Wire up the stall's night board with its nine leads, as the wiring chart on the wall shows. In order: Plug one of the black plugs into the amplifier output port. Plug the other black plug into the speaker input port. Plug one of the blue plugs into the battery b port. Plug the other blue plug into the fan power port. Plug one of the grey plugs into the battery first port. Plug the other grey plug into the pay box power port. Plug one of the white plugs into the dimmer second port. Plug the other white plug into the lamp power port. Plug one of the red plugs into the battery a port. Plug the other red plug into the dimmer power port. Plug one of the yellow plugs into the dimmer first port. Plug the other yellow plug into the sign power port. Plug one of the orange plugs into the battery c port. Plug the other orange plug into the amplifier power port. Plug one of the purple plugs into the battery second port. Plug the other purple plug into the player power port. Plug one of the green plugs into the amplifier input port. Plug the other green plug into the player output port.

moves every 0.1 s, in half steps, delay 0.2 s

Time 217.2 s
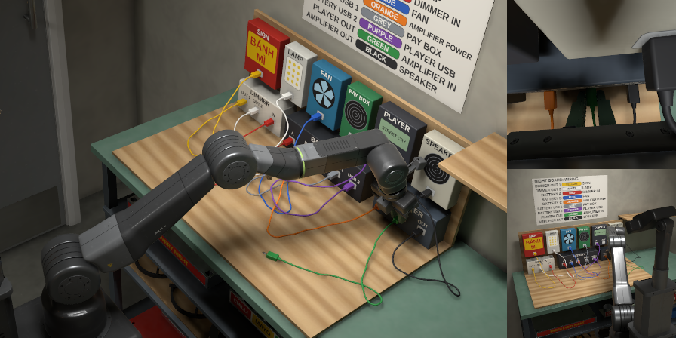C539 R619829611532591527564500423015e509765580

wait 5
R498498498500500500513
hold
hold
hold
hold
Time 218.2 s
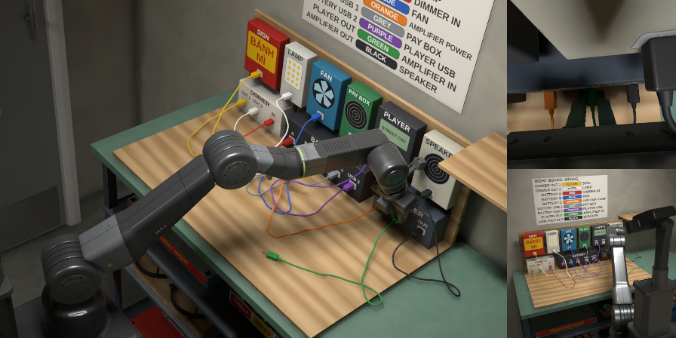C539 R619829611532591527564501423015e509766580

hold
hold
R491488496500500498500
R481472490
R471442480
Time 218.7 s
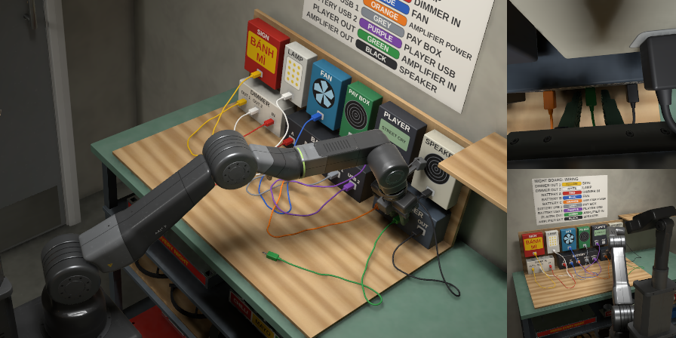C539 R619829610532591527564500423028e509765580

R465414471
R453402466500492500500
R442406462500482500500
R426430453500468500500
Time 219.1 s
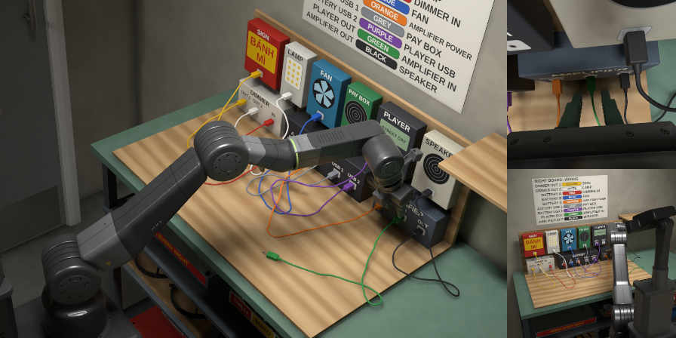C539 R614817606533590527564500423028e502756576

R406462446500452500500
R392488438500444500500
R387500437500440500500
R389506437500438502500
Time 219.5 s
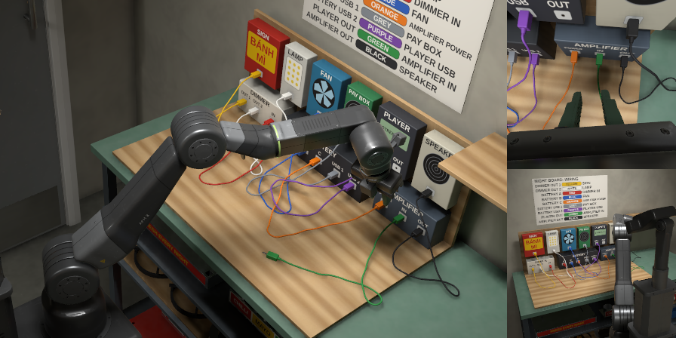C539 R598802596526590534580499440028e490742568

R389512435500438502500
R387516435500438502500
R387516435498438500500
R398516439498442500500
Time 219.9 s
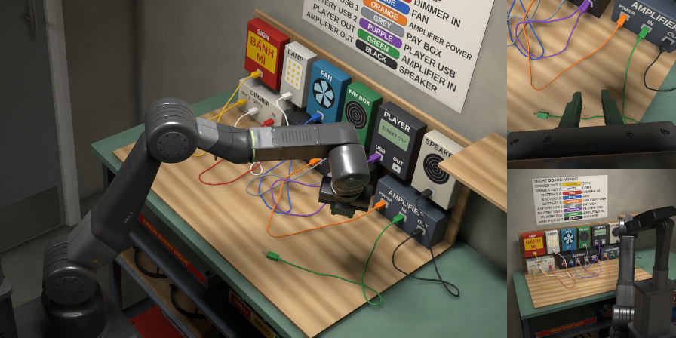C539 R574804582508590543598499483028e477732558

R410516447500448502500
R431514458500460502500
R453510472498474502500
R474504485498486500500
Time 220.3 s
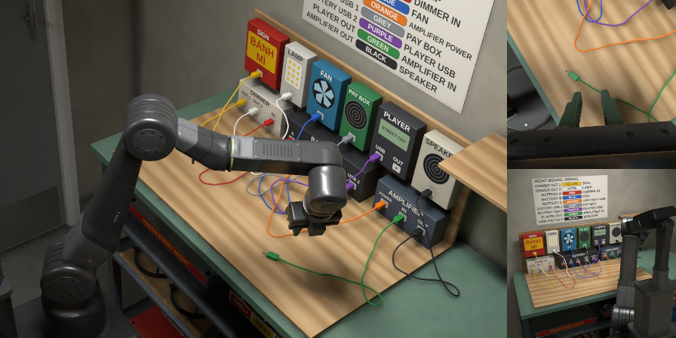C539 R551807569490590543597499526028e468727553

hold
R496500499
hold
hold
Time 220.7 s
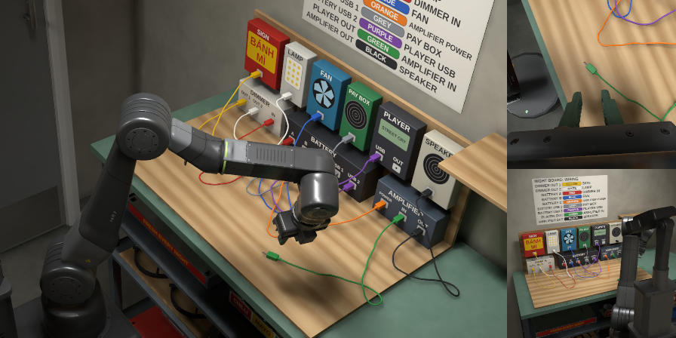C539 R545808565484590541593499537028e466726552

R495506507500492500500
R491516516500480500500
R486534530500462500500
R481554543500444500500
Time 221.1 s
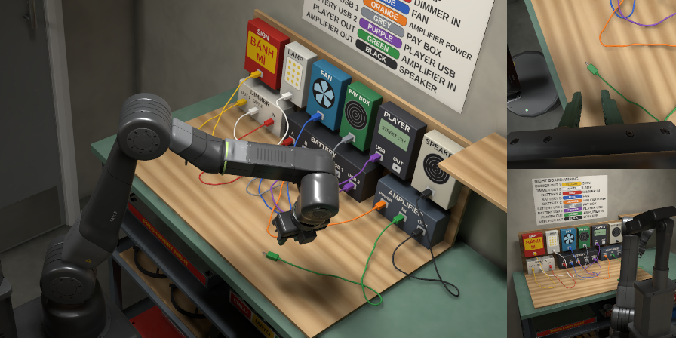C539 R544810566482590540591500542028e466727552

R479568550500436500500
R480574548500438500500
R484568538500450500500
R488556527500466500500
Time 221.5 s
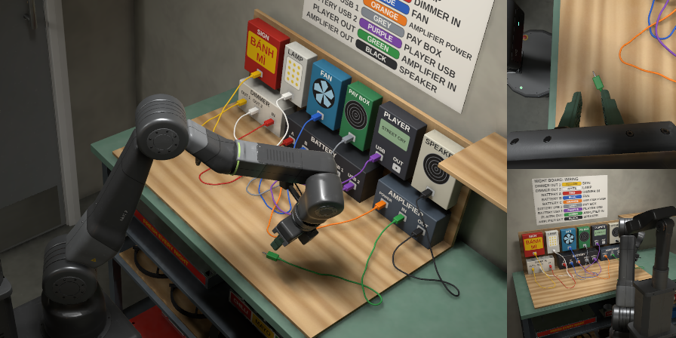C539 R541823575467590529566500575028e474730558

R491544516500480498500
R494536508500488498500
R497528505500494500500
R498518502500498500500
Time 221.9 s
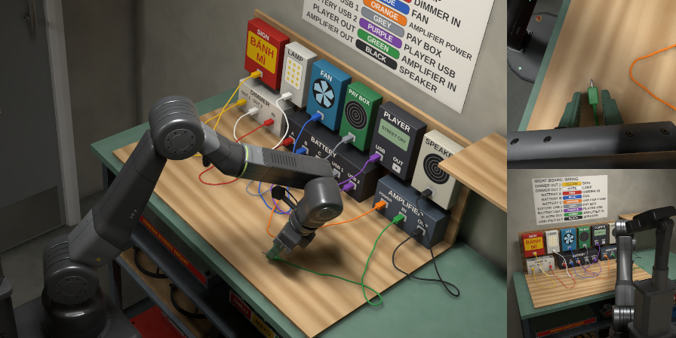C539 R539835580461590520546500589028e480735564

R498510500
hold
hold
R498498500500500500472
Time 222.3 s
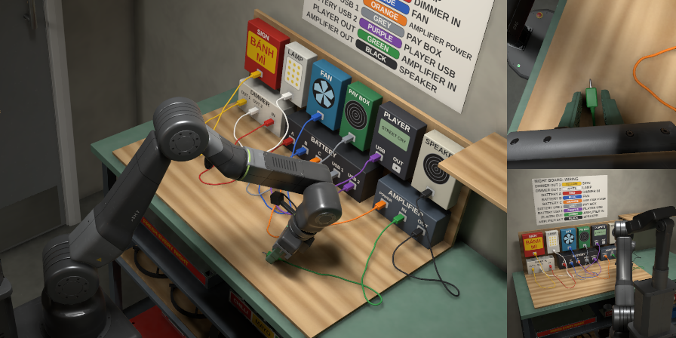C539 R539839581461590519544500590028e483736565

hold
hold
R498498498
hold
R500486502500502500500
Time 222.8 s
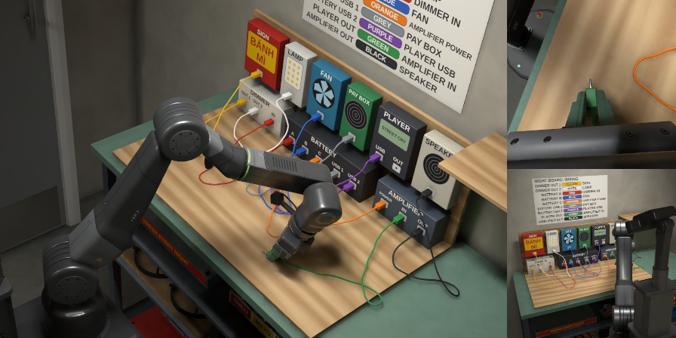C539 R539839581461590519544500590015e483737565

R503466505500506500500
R520440514500522498500
R542420530500546500500
R561418542500564500500
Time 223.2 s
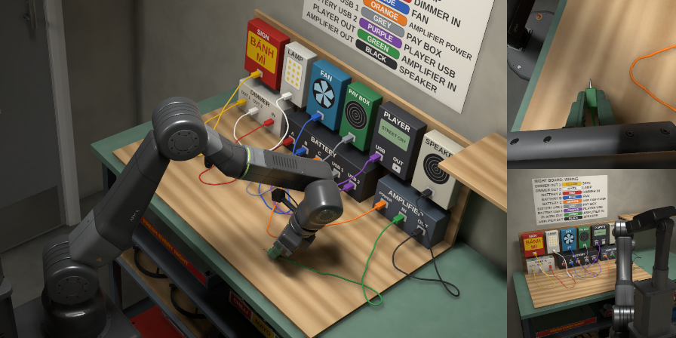C539 R539835581461590520546500589015e482736565

R572428547500574500500
R577438548502580500500
R579448548502582500500
R579454548500580500500
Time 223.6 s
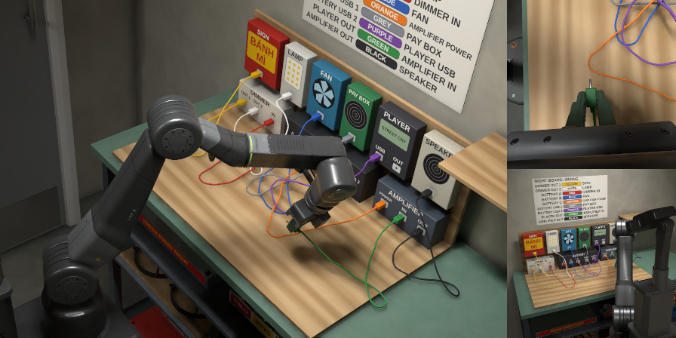C539 R552819589474590534580501560015e480734564

R579458548500580498500
R582462547500582498500
R585464548502582498500
R592470551502580498500
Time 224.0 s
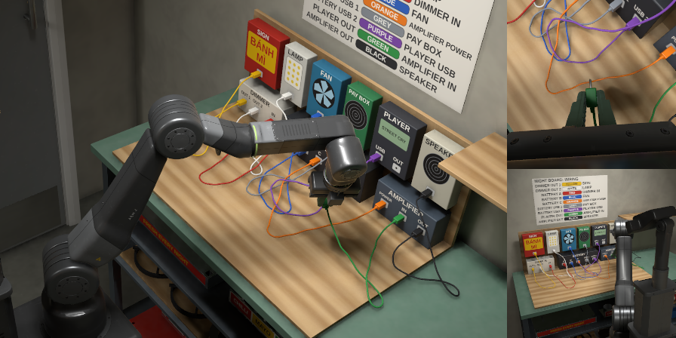C539 R570808600498590543600501502015e480735566

R597474556500580498500
R591486555500570498500
R579500552500552498500
R560508540500532498500
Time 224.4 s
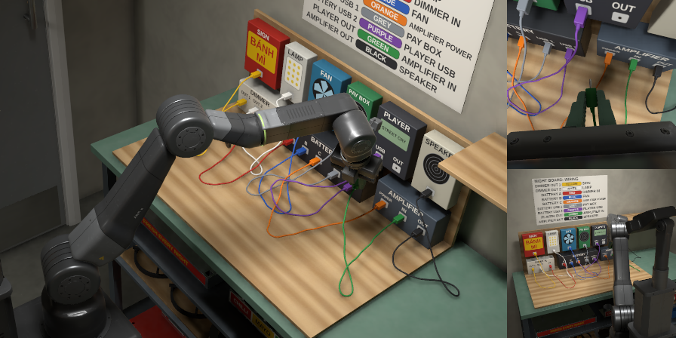C539 R591802611524590536583501444015e486740573

R537512528500514498500
R518506514
hold
R498500500
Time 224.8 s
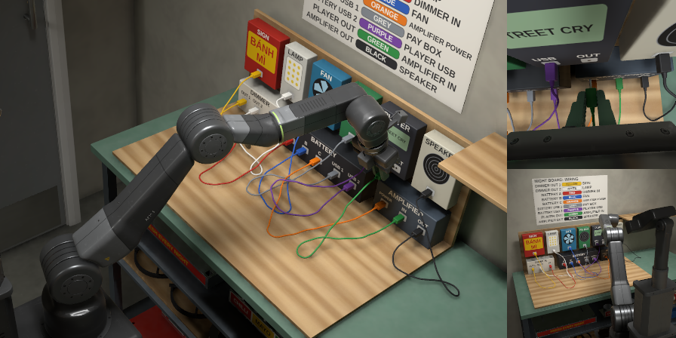C539 R605803620533590528564500424015e495751582

hold
hold
R503498505
R511498512498502502500
R516500515
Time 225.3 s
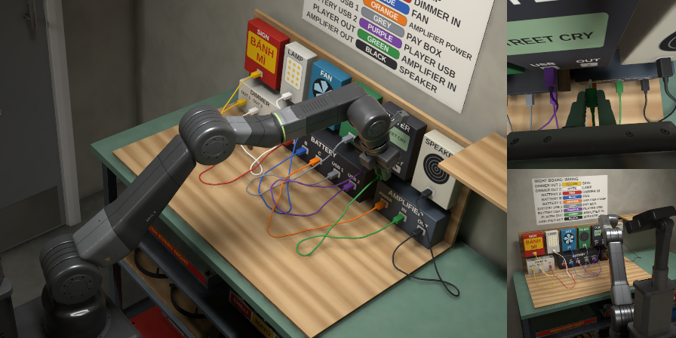C539 R606803621533590528564500424015e496752582

R513500513
R510496510
R510496510
R511498512
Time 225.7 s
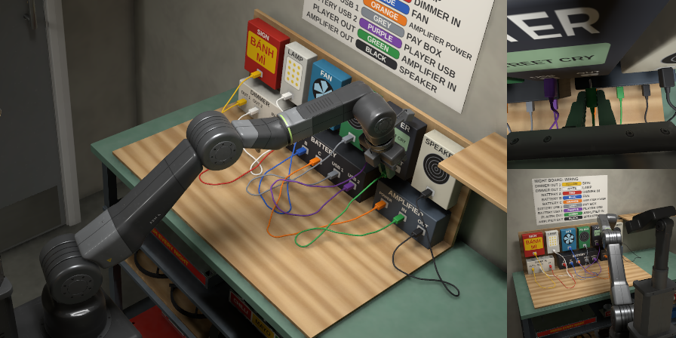C539 R609804624532591527564500423015e500757585

R513498511
R515498513
R516500515
R516500515
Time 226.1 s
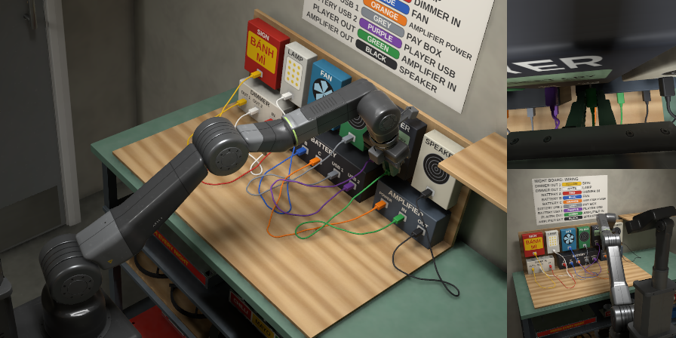C539 R611803626532591527564500423015e504763587

hold
R505500505
R500500500
R498500498
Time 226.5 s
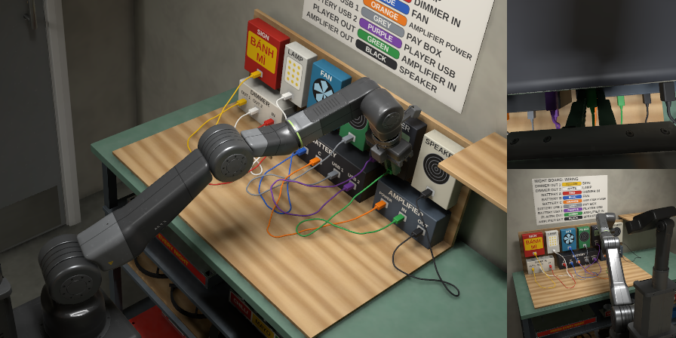C539 R613803627531592526564500423015e507768589

hold
hold
R498498498
hold
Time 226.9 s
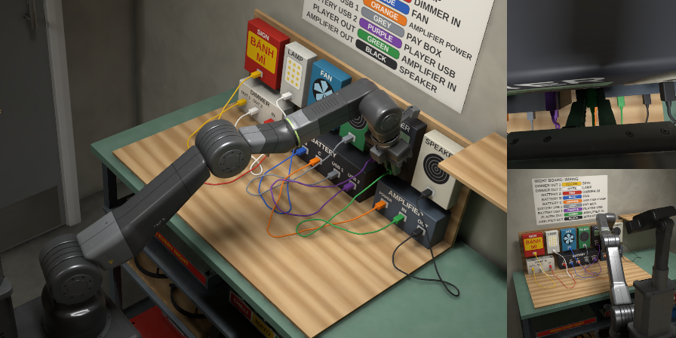C539 R613803627532591527564500423015e505764588

hold
hold
R498498498500500500513
hold
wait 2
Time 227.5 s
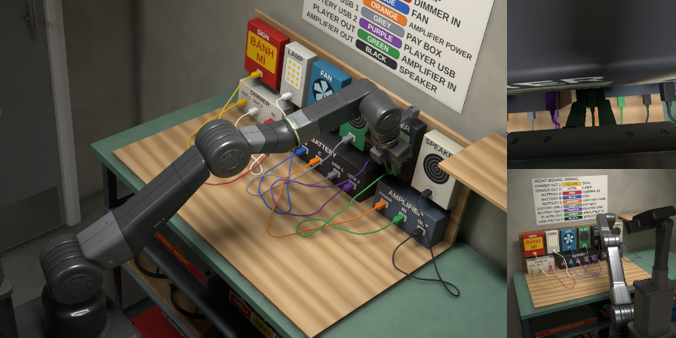C539 R613803627532591527564500423015e504764587

hold
hold
R496496501
R484486493
R470472484
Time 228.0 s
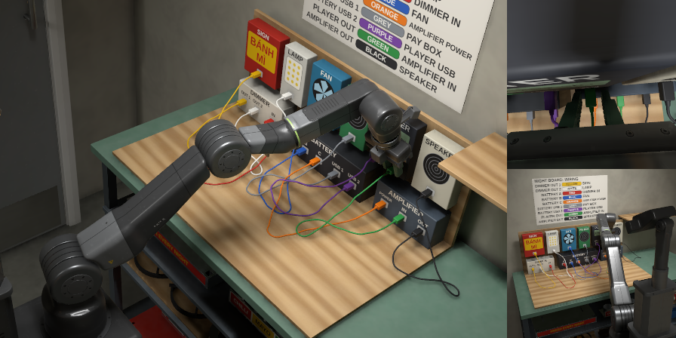C539 R613803626532591527564500423028e505764587

R443454474502500498500
R415446470502500498500
R394446475503500495500
R388456486505500493500
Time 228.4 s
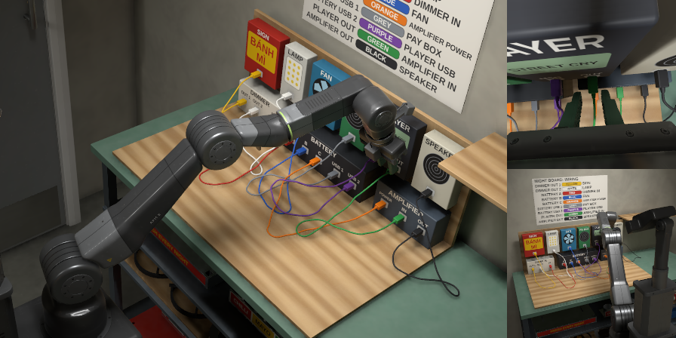C539 R606798623533590527564500423028e497754584

R387456499506500492500
R387452509506500492500
R388450513506500492500
R389452515506500492500
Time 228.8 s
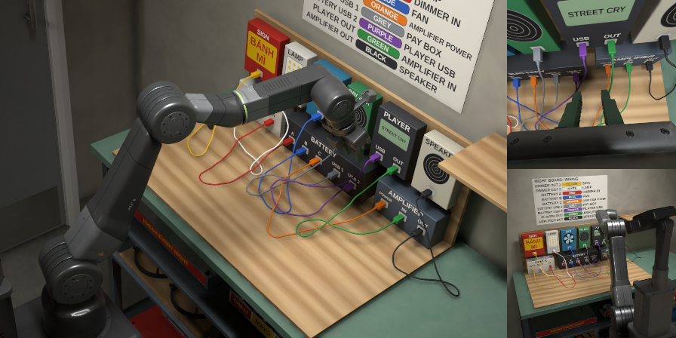C539 R583787620538587531564500423028e471732575

R388452511507500494500
R386454505507498494500
R386454503506498492500
R388454503506500492500
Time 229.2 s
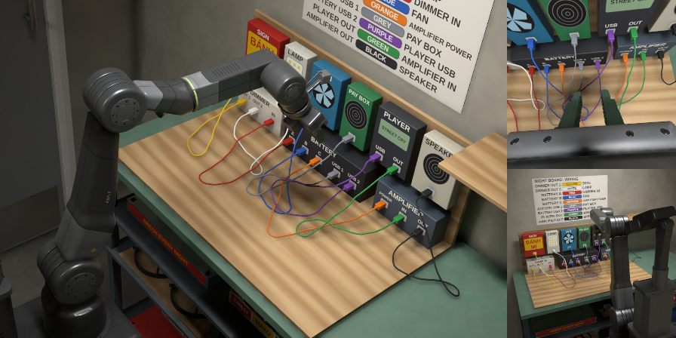C539 R558777623543583535564500423028e447722566

R398460501507500494500
R414466501505500495500
R441476501503500497500
R463486500
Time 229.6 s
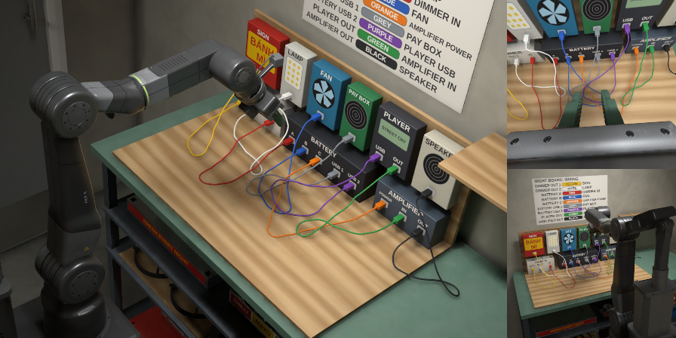C539 R534767624548578540564500423028e426718552

R482494500502500500500
R494498501
hold
hold
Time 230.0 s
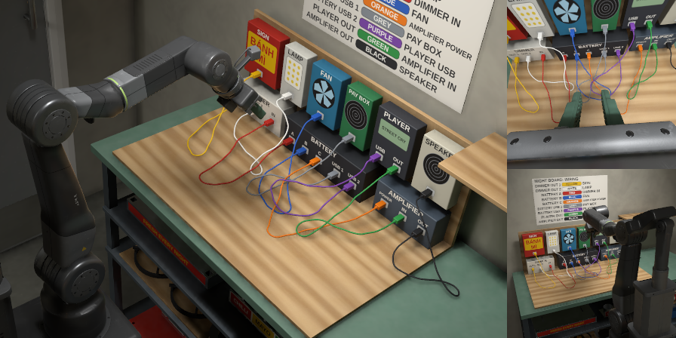C539 R524763624550576541564500423028e420718546

hold
hold
hold
hold
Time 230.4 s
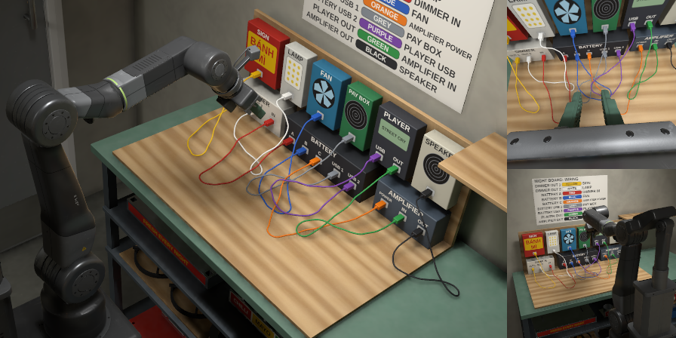C539 R524763624550576541564500423028e420718546

hold
hold
hold
hold
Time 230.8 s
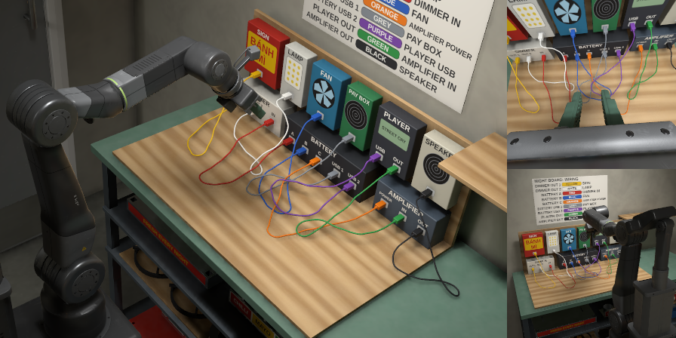C539 R524763624549576541564501423028e420718546

hold
hold
hold
hold
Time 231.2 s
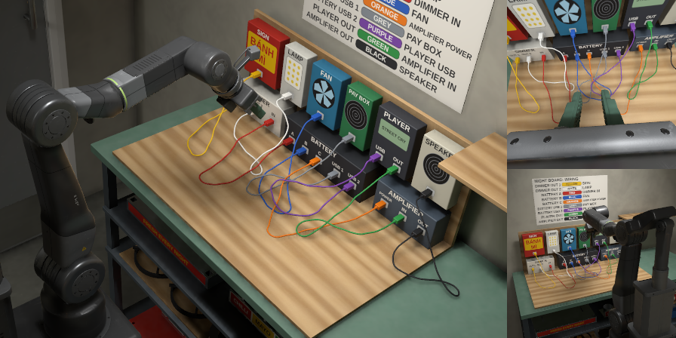C539 R524763624549576541564501423028e420718546

done
